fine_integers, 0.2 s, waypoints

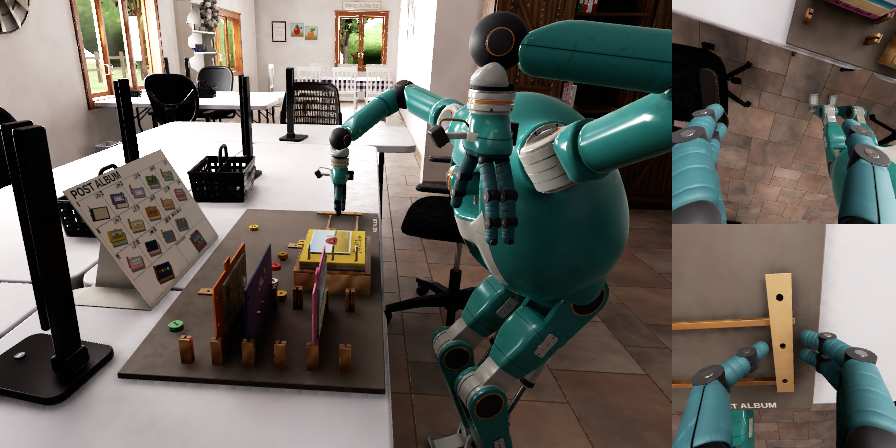R 387 -421 778, 0 1 -100, -22 -98 -1, 34, tips 0 -26 145, 12 25 146, -12 25 146. L 319 424 1053, 0 0 -100, 0 -100 0, 126, tips 0 75 145, 12 -74 147, -12 -74 147. Base. Camera 619 1017 1275, -14 -92 -35, -99 15 1
38662,-42061,77822,-31137,3471,-37,3416,0,-2606,14536,1151,2536,14624,-1151,2504,14649,31938,42353,105303,-31415,14,-3,12610,0,7514,14544,1151,-7402,14656,-1151,-7403,14656,0,0,0

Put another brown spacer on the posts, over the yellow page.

38661,-42069,77838,-31140,3468,-36,2474,0,-2110,14536,1151,2140,14624,-1152,2010,14649,31940,42352,105302,-31415,14,-2,12610,0,7514,14545,1151,-7402,14656,-1152,-7403,14656,-6,1,4
